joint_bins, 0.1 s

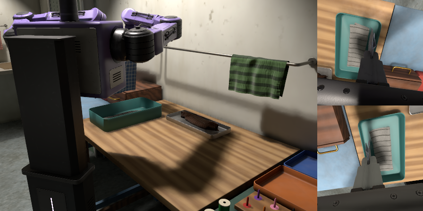R joints 98 13 92 71 -46 -119 -46, 561 -15 311, 3 -2 -100, -58 -82 0, 3. L joints 107 41 88 118 -36 -114 80, 395 102 311, -3 2 -100, 57 82 0, 3. Torso joints 821. Base. Camera -806 -584 536, 90 28 -32, 30 -96 -1

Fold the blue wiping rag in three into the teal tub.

128 127 128 127 128 128 128 13 128 129 128 129 128 128 127 12 128 128 128 128
